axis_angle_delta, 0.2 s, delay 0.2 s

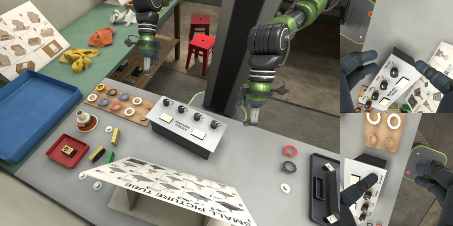R 432 -189 227, 0 0 -100, -91 -43 0, 60, tips 0 -39 138, 12 38 139, -12 37 139. L 442 192 214, -3 -2 -100, 88 47 -3, 60, tips 0 39 137, 12 -38 139, -12 -38 139. Base. Camera 853 185 703, -48 -34 -81, -54 84 -4

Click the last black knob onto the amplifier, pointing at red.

right position: 0.1 -0.1 0.0; thumb: 0.0 0.0 0.0; index: 0.0 0.0 0.0; middle: 0.0 0.0 0.0
left position: -1.1 2.1 1.3; rotation: 0.24 -0.33 0.91 3.7; thumb: 0.0 0.0 0.0; index: 0.0 0.0 0.0; middle: 0.0 0.0 0.0
